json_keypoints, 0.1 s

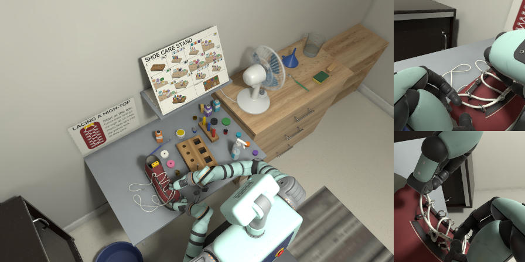R 499 57 117, 62 12 -78, 7 98 21, 0, tips 15 32 90, 16 44 91, 6 37 57. L 435 76 90, 67 -34 -66, -36 -93 11, 6, tips 15 -26 91, 15 -53 92, 5 -37 62. Base. Camera -18 365 1505, 42 -36 -83, -62 -78 3
{"right": {"points": [425.2, 42.3, 210.1, 498.4, 47.1, 114.6, 499.8, 66.6, 118.7], "thumb": [14.8, 31.9, 90.0], "index": [16.1, 44.0, 91.3], "middle": [5.7, 36.5, 56.6]}, "left": {"points": [354.7, 117.2, 168.5, 430.6, 64.0, 91.3, 440.2, 88.5, 88.4], "thumb": [14.9, -25.9, 90.9], "index": [14.8, -53.5, 91.8], "middle": [5.2, -36.5, 62.3]}, "base": [0.0, 0.0, 0.000]}

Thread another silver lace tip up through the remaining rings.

{"right": {"points": [421.6, 45.6, 210.9, 495.6, 46.7, 115.9, 499.1, 65.8, 121.0], "thumb": [15.0, 33.8, 89.1], "index": [16.4, 42.1, 90.2], "middle": [5.7, 36.5, 56.4]}, "left": {"points": [359.2, 128.2, 167.7, 432.7, 65.8, 95.1, 445.8, 88.8, 93.5], "thumb": [15.0, -25.4, 90.9], "index": [14.8, -52.7, 91.8], "middle": [4.8, -36.7, 61.9]}}
